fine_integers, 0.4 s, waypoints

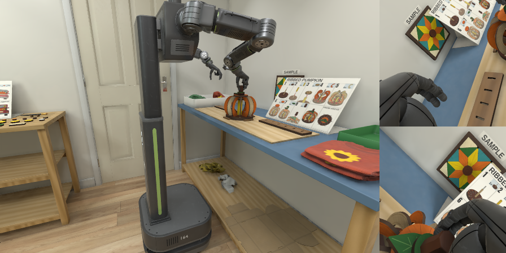R 483 -3 1003, 0 0 -100, 100 3 0, 21, tips 11 22 104, 20 56 105, 6 56 104, -9 36 47, -18 35 43. L 483 348 1061, 0 0 -100, -83 56 0, 58, tips 13 -4 105, 20 -74 105, 5 -75 105, -9 -34 55, -18 -33 50. Base. Camera -242 -980 1088, 34 90 -28, 94 -35 -1
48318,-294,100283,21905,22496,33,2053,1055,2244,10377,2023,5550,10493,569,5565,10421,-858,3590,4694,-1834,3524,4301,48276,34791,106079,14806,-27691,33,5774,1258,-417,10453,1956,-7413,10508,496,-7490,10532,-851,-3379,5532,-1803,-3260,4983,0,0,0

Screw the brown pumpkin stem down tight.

48344,-242,100119,20705,23598,15,2126,1047,2119,10383,2010,5663,10495,544,5660,10421,-887,3516,4746,-1769,3439,4302,48276,34821,106054,14789,-27632,-47,5779,1264,-340,10474,1950,-7395,10503,494,-7487,10535,-860,-3383,5453,-1760,-3250,4916,2,23,4
